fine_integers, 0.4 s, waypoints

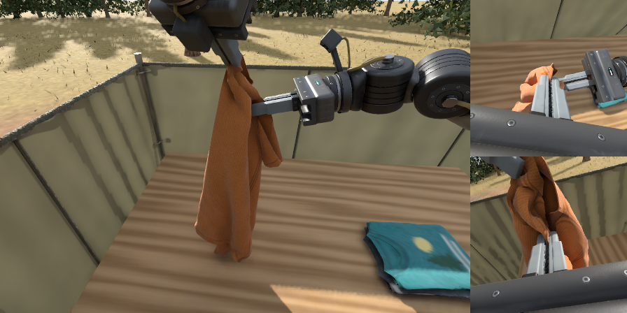R 519 -49 1214, 10 97 -23, 99 -11 0, 4. L 507 -3 1304, 64 -34 -69, -46 -89 1, 3. Base. Head -1 36. Camera 137 -2 1380, 81 -1 -59, -2 -100 0
51906,-4930,121394,-14642,-13183,-11622,389,50673,-306,130393,26428,-6368,11242,287,0,0,0,-185,6267

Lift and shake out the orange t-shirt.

51453,-7515,124132,-16254,-14627,-10285,567,50735,-1403,129809,24206,-9464,10700,152,-2,1,-2,-183,6292
